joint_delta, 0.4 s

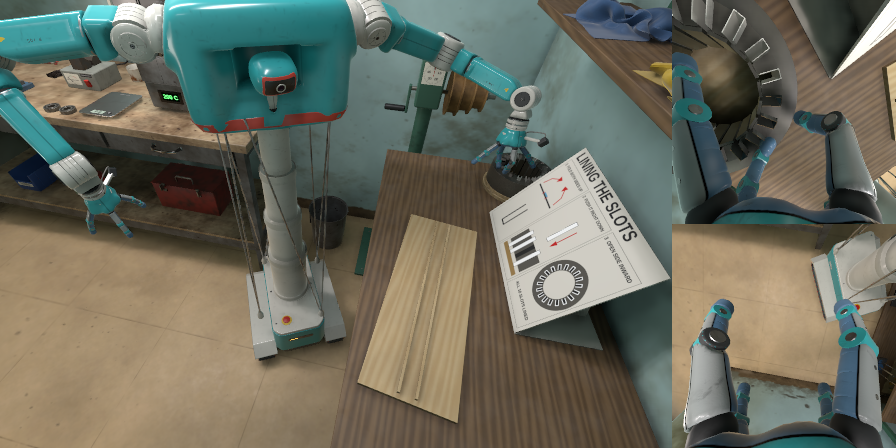R joints -11 91 -48 120 65 -51 8, 102 -485 918, -25 2 -97, 87 45 -21, 126, tips 0 -73 123, 72 0 123, 0 72 123, -72 0 123. L joints -27 66 21 78 -96 71 -47, 234 702 999, 23 -10 -97, 93 -28 25, 32, tips 0 23 123, 96 0 108, 0 -22 123, -96 0 108. Torso joints 652. Base. Camera 933 -71 1605, -67 21 -71, 26 96 3

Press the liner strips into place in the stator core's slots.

Rt500500500i500500500m500500500r500500500 L488500506516499498510502t500500500i500500500m500498500r501500500 B500500500
